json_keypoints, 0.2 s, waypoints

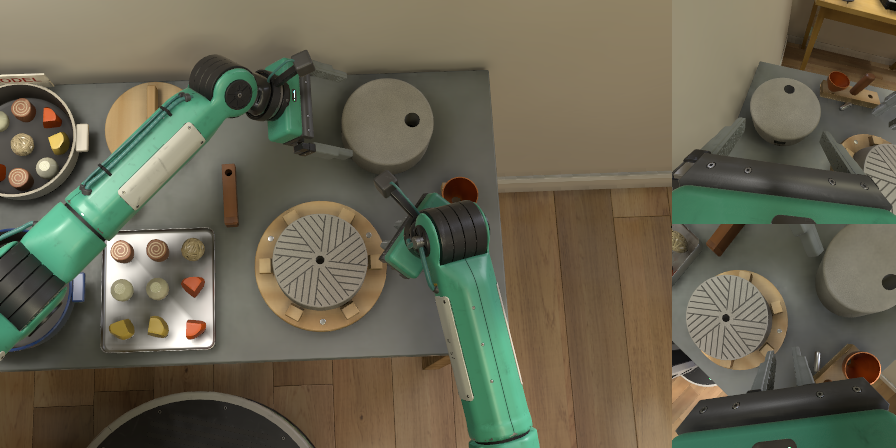R 551 -259 82, 12 29 -95, 92 -39 -1, 25. L 713 -142 92, 20 -72 -67, -96 -27 1, 110. Base. Camera 278 -223 1348, 21 4 -98, 20 -98 0
{"right": {"points": [536.8, -293.5, 196.1, 530.1, -250.2, 82.2, 571.2, -267.3, 81.9]}, "left": {"points": [689.4, -55.9, 172.2, 650.4, -159.6, 92.5, 775.6, -124.6, 91.7]}, "base": [0.0, 0.0, 0.000]}

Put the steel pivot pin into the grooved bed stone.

{"right": {"points": [552.4, -283.9, 194.8, 540.0, -257.1, 76.4, 580.4, -275.7, 76.3]}, "left": {"points": [689.2, -55.8, 172.3, 650.1, -159.5, 92.6, 775.4, -124.6, 91.8]}, "base": [0.0, -0.1, 0.000]}
